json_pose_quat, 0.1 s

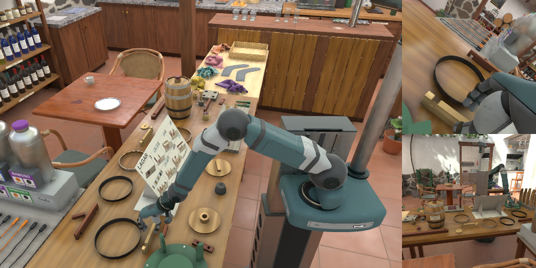R 13 -603 60, 10 -2 -99, -25 -97 0, 31, tips 15 24 125, 21 70 125, 4 70 125. Base. Camera 758 -396 1049, -82 -1 -57, -1 100 0
{"arm": {"position": [0.013, -0.603, 0.060], "rotation": [0.006, 0.991, -0.124, 0.052], "gripper": 0.031, "thumb": [0.015, 0.024, 0.125], "index": [0.021, 0.070, 0.125], "middle": [0.004, 0.070, 0.125]}, "base": [0.000, 0.000, 0.000]}

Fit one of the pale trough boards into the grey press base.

{"arm": {"position": [0.006, -0.602, 0.041], "rotation": [0.004, 0.993, -0.112, 0.039], "thumb": [0.015, 0.023, 0.125], "index": [0.021, 0.070, 0.126], "middle": [0.004, 0.071, 0.124]}, "base": [0.000, 0.000, 0.001]}
